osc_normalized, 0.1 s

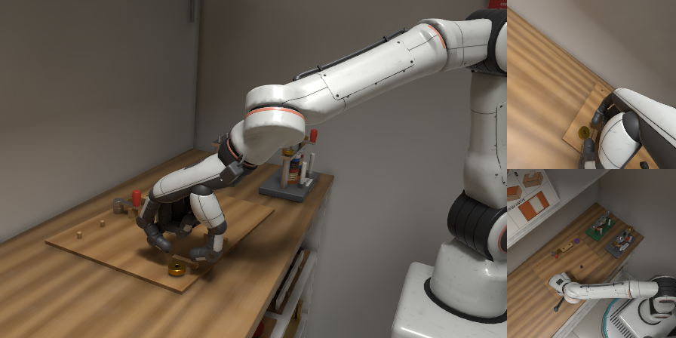R 530 385 897, 0 -2 -100, 100 8 0, 20, tips 24 37 154, 24 96 156, 9 62 105, -14 57 94, -30 55 84. Base. Camera 168 930 1276, 39 -87 -31, -90 -43 9

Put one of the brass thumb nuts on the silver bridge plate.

[0.000, 0.000, 0.000, 0.004, 0.000, -0.003, 0.70, 0.000, 0.000, 0.000, 0.000, 0.000, 0.000, 0.000, 0.000, 0.000, 0.000, 0.000, 0.000, 0.000, 0.000, 0.000, 0.000, 0.000, 0.000]
